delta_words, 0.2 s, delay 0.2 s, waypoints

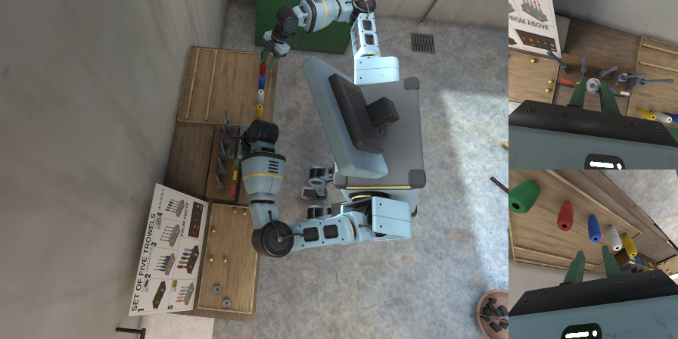R 79 1105 840, -31 91 -27, 64 0 -77, 32. L -57 1003 391, -49 87 5, 10 0 99, 25. Base. Camera 1282, 2 95 31, 100 -2 0

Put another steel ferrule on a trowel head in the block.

R up 1 tipaway 0 L left 14 up 8 away 38 cw 1 close 24 B500500500
